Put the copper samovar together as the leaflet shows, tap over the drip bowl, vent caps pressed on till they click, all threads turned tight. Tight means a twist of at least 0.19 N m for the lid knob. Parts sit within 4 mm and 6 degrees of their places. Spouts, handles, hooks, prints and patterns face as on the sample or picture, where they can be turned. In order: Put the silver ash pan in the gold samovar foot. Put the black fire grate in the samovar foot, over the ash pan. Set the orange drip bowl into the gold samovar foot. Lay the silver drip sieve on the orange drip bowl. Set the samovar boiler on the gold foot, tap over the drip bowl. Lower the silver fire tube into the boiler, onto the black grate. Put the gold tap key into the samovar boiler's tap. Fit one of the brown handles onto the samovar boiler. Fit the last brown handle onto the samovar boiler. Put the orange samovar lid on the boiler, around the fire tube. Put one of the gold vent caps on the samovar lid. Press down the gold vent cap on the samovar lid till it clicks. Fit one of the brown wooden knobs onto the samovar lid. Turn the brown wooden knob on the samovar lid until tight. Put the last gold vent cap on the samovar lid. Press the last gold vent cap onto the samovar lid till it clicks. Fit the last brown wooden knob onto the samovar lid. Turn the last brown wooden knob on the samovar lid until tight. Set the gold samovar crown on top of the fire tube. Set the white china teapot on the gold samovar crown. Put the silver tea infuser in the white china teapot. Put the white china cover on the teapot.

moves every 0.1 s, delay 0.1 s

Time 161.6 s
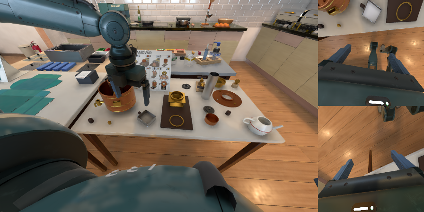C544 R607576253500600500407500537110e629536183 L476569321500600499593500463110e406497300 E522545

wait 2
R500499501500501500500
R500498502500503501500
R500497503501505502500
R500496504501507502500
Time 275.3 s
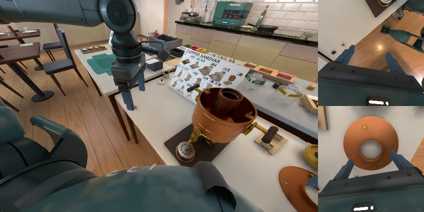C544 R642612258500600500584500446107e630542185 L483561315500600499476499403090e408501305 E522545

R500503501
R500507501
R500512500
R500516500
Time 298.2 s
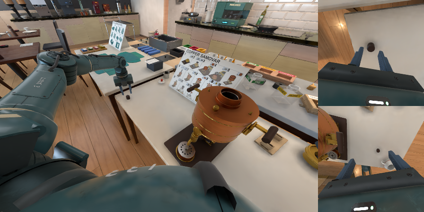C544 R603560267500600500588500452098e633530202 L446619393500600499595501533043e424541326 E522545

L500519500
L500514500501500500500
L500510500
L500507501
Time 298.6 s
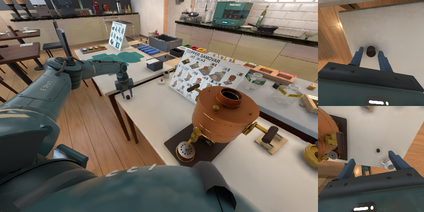C544 R603560267500600500588500452098e633530202 L446626393500600499595501533043e425544326 E522545

hold
L500501500
hold
L500500500500500500469
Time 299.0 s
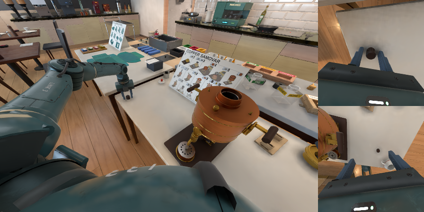C544 R603560267500600500588500452098e633530202 L446628393500600499595501533043e426545326 E522545

hold
hold
hold
hold
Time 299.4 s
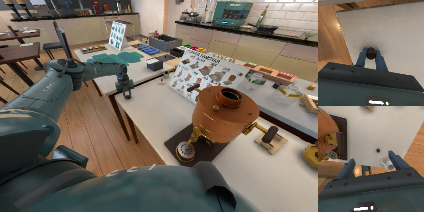C544 R603560267500600500588500452098e633530202 L446628393500600499594501533025e426545326 E522545

hold
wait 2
L501490498
L503480496
L510470487
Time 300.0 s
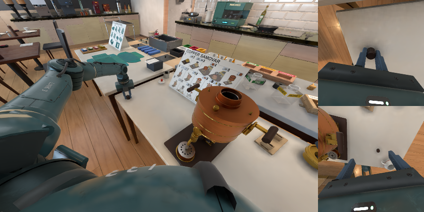C544 R603560267500600500588500452098e633530202 L446625393499600500595501533024e424543326 E522545

L517467477e480473492
L523464470e480472490
L527464466e483473489
L529466464
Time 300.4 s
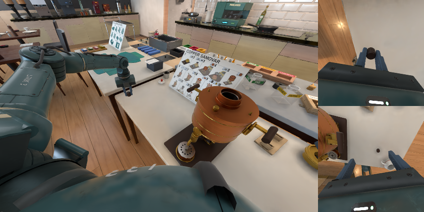C544 R603560267500600500588500452098e633530202 L454611383499600500595501533024e415531322 E522545

L529467463
L530468462
L530469462
L531470461
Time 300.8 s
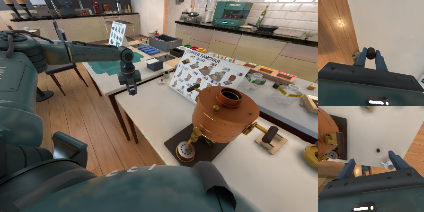C544 R603560267500600500588500452098e633530202 L465598369499600500595501533024e412525319 E522545

L531471461e503483497
L532472460e507481498
L532474460e511482500
L531477460
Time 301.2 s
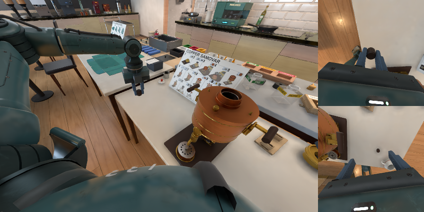C544 R603560267500600500588500452098e633530202 L480584351499600500594501533024e414517317 E522545

L529482463
L522492472
L515500482
L507503492
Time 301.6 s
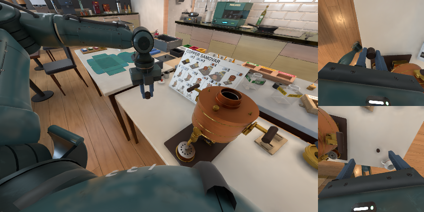C544 R603560267500600500588500452098e633530202 L489578338499600500594501533024e418513318 E522545

hold
hold
L500500500
hold
B501502497
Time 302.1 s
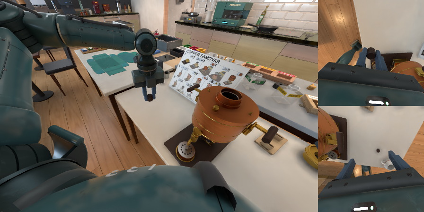C544 R603560267500600500588500452098e633530202 L491579335499600500594501533024e419513318 E522545

B501506492
B502510486
B503514481
B505518475
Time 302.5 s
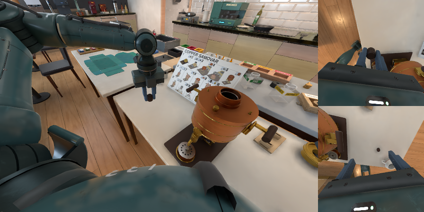C544 R603560267500600500588500452098e634530203 L491579335499600500594501533024e419513318 E522545

B506522470
B506525465
B507528461
B508530458
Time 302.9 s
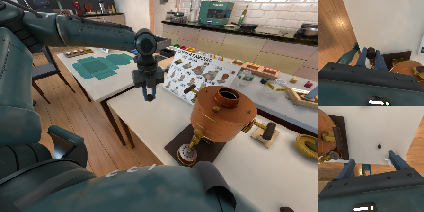C544 R603560267500600500588501452098e633530202 L491579335499600500595501533024e419513319 E522545

B509532454
B509534451
B510536449
B510538447
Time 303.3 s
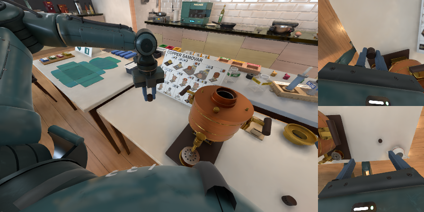C544 R603560267500600500588501452098e635530203 L491579335499600500595501533024e419513316 E522545

B511538446
B511538446
B511538446
B510538446
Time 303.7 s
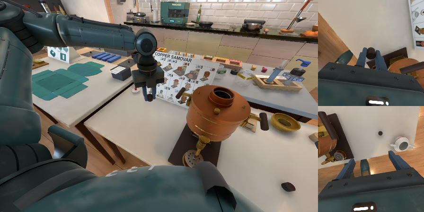C544 R603560267500600500588501452098e635530203 L491579335499600500595501533024e419513316 E522545

B510537447
B509536449
B509534452
B508532456
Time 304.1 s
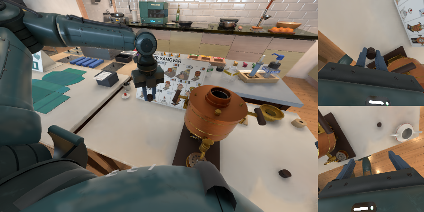C544 R603560267500600500588500452098e633530202 L491579335499600500595501533024e419513318 E522545

B508529459
B507526463
B506523468
B505520472
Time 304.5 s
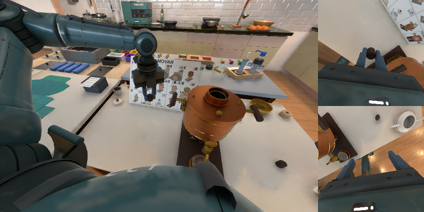C544 R603560267500600500588500452098e633530202 L491579335499600500595501533024e419513318 E522545

B504516478
B503512483
B502508489
B501504494
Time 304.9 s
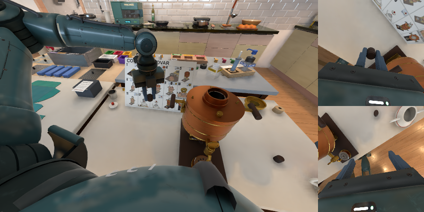C544 R603560267500600500588500452098e633530202 L491579335499600500595501533024e419513318 E522545

hold
hold
hold
hold
L502490500500497500500
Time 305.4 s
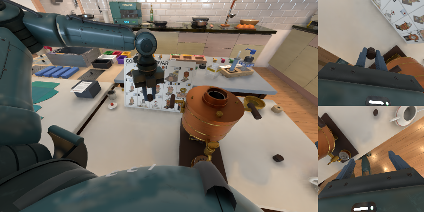C544 R603560267500600500588500452098e633530202 L491579335499600500595501533024e419513318 E522545

L505480499500494500500
L514470496500491500500
L525466493500488500500
L537468491500486500500
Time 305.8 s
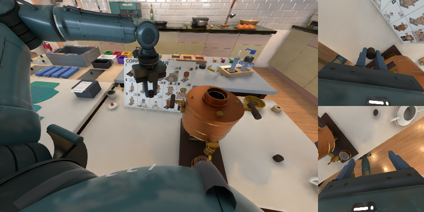C544 R603560267500600500588500452098e633530202 L494572335499600500592501540024e421510318 E522545

L546474489500485500500e544477501
L551483488500484500500e549479500
L553489487500484500500e551485499
L552497488500485500500e550492499
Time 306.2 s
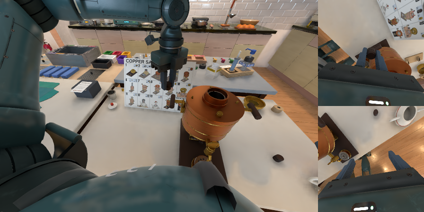C544 R603560267500600500588500452098e633530202 L515560330498600500579501562024e444499318 E522545

L547504489501487499500e545496498
L533510492501490499500e532500498
L519512496500493499500
L508508499
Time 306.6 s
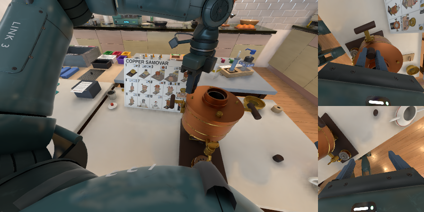C544 R603560267500600500588500452098e633530202 L531562325498600500568501574024e457498318 E522545

L502503500
hold
L500500500
L500500500
L500501499
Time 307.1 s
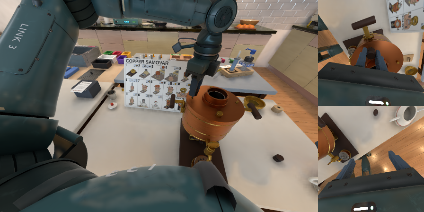C544 R603560267500600500588500452098e633530202 L534563325499600500565501576024e459499318 E522545

L499503499
L499504500
L499506500
L500507500
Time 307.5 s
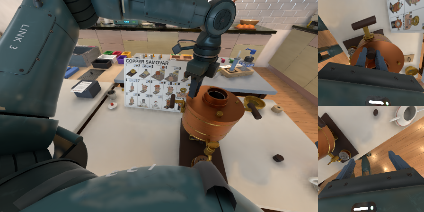C544 R603560267500600500588500452098e633530202 L533565325499600500565501576024e459500318 E522545

L500507500
L500505500
L500504500
hold
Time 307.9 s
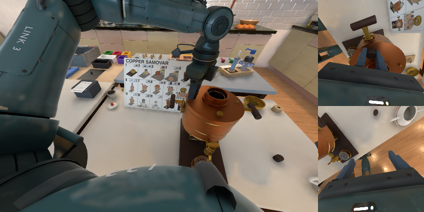C544 R603560267500600500588500452098e633530202 L533567325499600500565501576024e459501319 E522545

hold
L500502500500522501500
L500502500500545501500e499509506
L500502500500556500500
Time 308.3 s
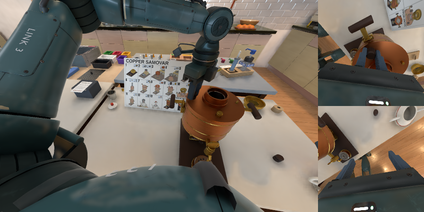C544 R603560267500600500588500452098e633530202 L533567325499600500580501560024e459502319 E522545

L500502500500556501500
L500502500500556501500e500512506
L500502500499557501500
L500502500499557501500
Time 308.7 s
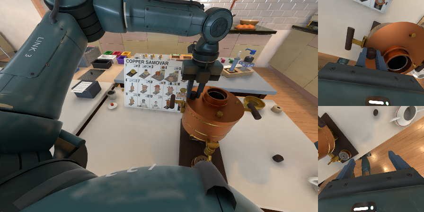C544 R603560267500600500588500452098e633530202 L534568325499600500596501474024e458508323 E522545

L499502500500556501500e500510504
L499502500500556501500
L499502500500556501500
L499502500500557501500e502510504
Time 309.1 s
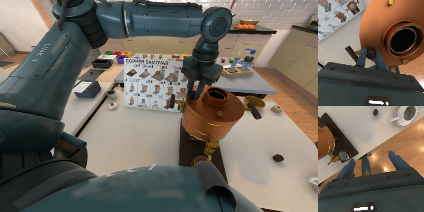C544 R603560267500600500588500452098e633530202 L534567325500600500556500417024e458511324 E522545

L499502500500557502500
L499502500500557502500
L499502500500556501500e502509503
L499501500500556501500
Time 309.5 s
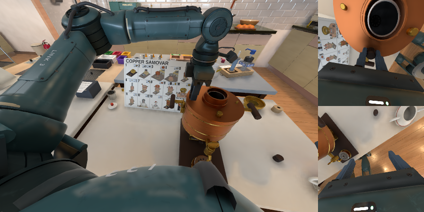C544 R603560267500600500588500452098e633530202 L534568325499600500468500405024e458517326 E522545

L499501500500556501500e501507502
L499501501500556501500
L499501501500556501500
L499501501500556501500e501507502
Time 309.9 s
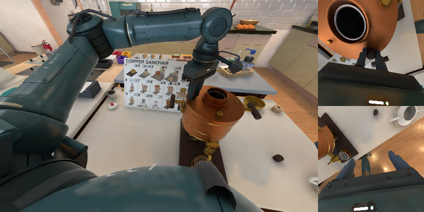C544 R603560267500600500588500452098e633530202 L534568325500600500414500450024e459519327 E522545

L499501501500556501500
L499501501500555501500e502505501
L499501501500555502500
L500501501500556502500
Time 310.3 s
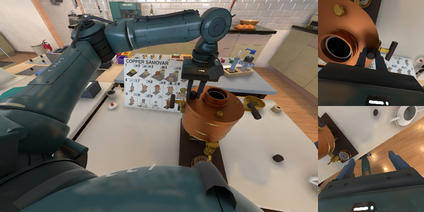C544 R603560267500600500588500452098e633530202 L533568325500600500404500529024e459522328 E522545

L500501501500556501500e502505501
L500501501500556501500
L500501501500552501500
L500501501500533501500
